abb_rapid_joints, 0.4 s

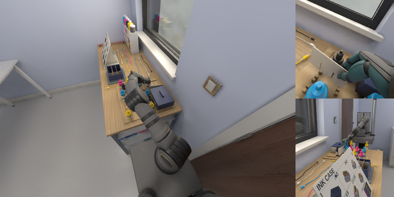R joints -26 62 -40 64 -10 45 115, 667 -69 96, 41 -3 -91, -1 -100 2, 0, tips 13 32 105, 20 44 105, 6 41 106. Torso joints 543. Base. Camera 12 134 710, 59 -21 -78, -33 -94 0
MoveAbsJ [-26.1,62.5,-39.9,64.0,-10.1,45.0,114.8], vmax, fine, tool0;
g_MoveTo 0.0;
Set_thumb [13.0,31.8,104.8];
Set_index [20.2,44.4,105.2];
Set_middle [6.2,41.5,105.5];
Set_torso [543.4];
Set_base [0.0,0.0,0.0];

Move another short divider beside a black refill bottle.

MoveAbsJ [-28.7,62.6,-41.7,68.7,-14.0,38.6,112.5], vmax, fine, tool0;
Set_thumb [14.0,43.9,100.8];
Set_index [19.2,40.7,103.9];
Set_middle [4.4,35.1,102.6];
